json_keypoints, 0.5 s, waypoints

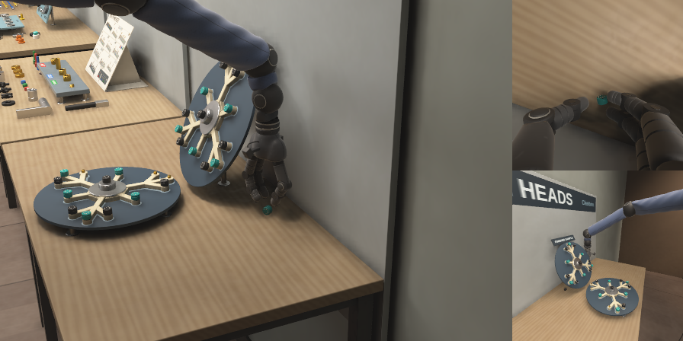R 734 -806 61, 0 1 -100, 16 99 1, 30, tips 0 -27 177, 15 25 178, -15 26 178. Base. Camera -594 -1781 822, 73 56 -39, 60 -80 -2
{"arm": {"points": [734.0, -807.5, 181.0, 730.3, -830.9, 60.8, 738.4, -781.6, 61.3], "thumb": [0.0, -26.8, 176.8], "index": [15.2, 25.4, 178.2], "middle": [-15.2, 25.8, 178.2]}, "base": [0.0, 0.0, 0.000]}

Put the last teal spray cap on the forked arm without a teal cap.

{"arm": {"points": [736.4, -806.5, 167.8, 746.3, -823.8, 46.8, 726.8, -777.3, 49.1], "thumb": [0.0, -26.9, 176.8], "index": [15.2, 25.5, 178.1], "middle": [-15.2, 26.1, 178.5]}, "base": [-0.1, 0.0, 0.000]}
